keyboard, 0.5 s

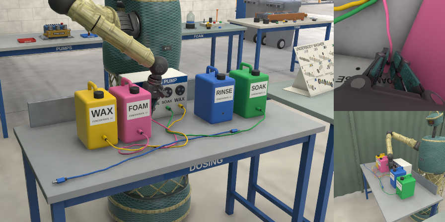R -89 657 1711, -25 97 2, -85 -21 -49, 16. Base. Camera 719, 0 35 94, 100 -1 0

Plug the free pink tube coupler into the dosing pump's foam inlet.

> d1 s3 x16
